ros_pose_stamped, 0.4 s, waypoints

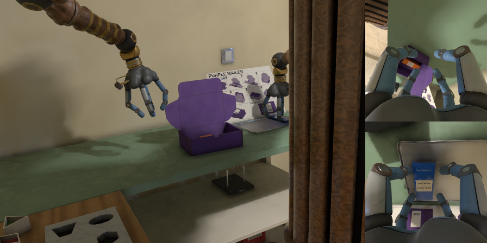R 837 -390 882, -1 0 -100, 61 79 0, 99, tips 0 -59 179, 59 0 178, 0 59 178, -59 0 179. L 657 309 1048, 0 -24 -97, 16 96 -24, 65, tips 0 42 179, 42 0 179, 0 -42 179, -42 0 178. Base. Camera -524 498 1299, 94 -25 -25, -28 -96 -9
right_pose: {position: {x: 0.8373, y: -0.3898, z: 0.8815}, orientation: {x: -0.324, y: -0.946, z: 0.001, w: 0.003}}
right_gripper: {position: 0.0991}
right_thumb: {thumb_x: 0.0000, thumb_y: -0.0593, thumb_z: 0.1786}
right_index: {index_x: 0.0591, index_y: -0.0005, index_z: 0.1783}
right_middle: {middle_x: 0.0002, middle_y: 0.0594, middle_z: 0.1784}
right_ring: {ring_x: -0.0594, ring_y: -0.0003, ring_z: 0.1786}
left_pose: {position: {x: 0.6573, y: 0.3085, z: 1.0477}, orientation: {x: 0.081, y: 0.989, z: -0.121, w: 0.010}}
left_gripper: {position: 0.0646}
left_thumb: {thumb_x: 0.0000, thumb_y: 0.0423, thumb_z: 0.1786}
left_index: {index_x: 0.0423, index_y: -0.0004, index_z: 0.1789}
left_middle: {middle_x: -0.0004, middle_y: -0.0419, middle_z: 0.1792}
left_ring: {ring_x: -0.0417, ring_y: -0.0001, ring_z: 0.1785}
base: {forward: 0.0000, left: 0.0000, turn_left: 0.000}

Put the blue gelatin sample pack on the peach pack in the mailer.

right_pose: {position: {x: 0.8372, y: -0.3886, z: 0.8725}, orientation: {x: -0.324, y: -0.946, z: 0.002, w: 0.001}}
right_gripper: {position: 0.0992}
right_thumb: {thumb_x: 0.0000, thumb_y: -0.0596, thumb_z: 0.1786}
right_index: {index_x: 0.0594, index_y: 0.0000, index_z: 0.1782}
right_middle: {middle_x: 0.0001, middle_y: 0.0595, middle_z: 0.1784}
right_ring: {ring_x: -0.0595, ring_y: -0.0003, ring_z: 0.1785}
left_pose: {position: {x: 0.6574, y: 0.3084, z: 1.0477}, orientation: {x: 0.081, y: 0.989, z: -0.121, w: 0.010}}
left_gripper: {position: 0.0648}
left_thumb: {thumb_x: 0.0000, thumb_y: 0.0417, thumb_z: 0.1794}
left_index: {index_x: 0.0424, index_y: -0.0004, index_z: 0.1788}
left_middle: {middle_x: -0.0004, middle_y: -0.0421, middle_z: 0.1791}
left_ring: {ring_x: -0.0419, ring_y: -0.0001, ring_z: 0.1784}
